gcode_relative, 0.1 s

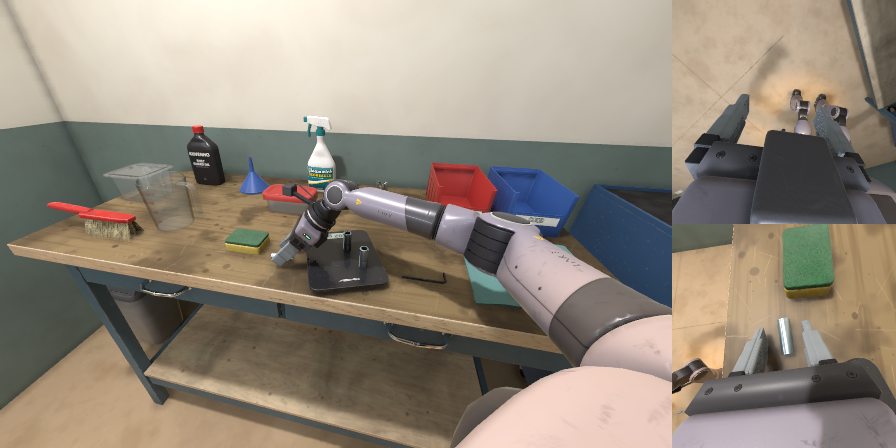R 632 -211 923, 41 53 -74, 79 -62 -1, 49. L 484 369 1061, 0 0 -100, 0 -100 0, 94. Camera 135 -48 1290, 74 -46 -49, -53 -85 0

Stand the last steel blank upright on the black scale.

T1 G91 G1 X0.0 Y-0.3 Z-1.6 A0.0 B0.0 C0.0 S8.5
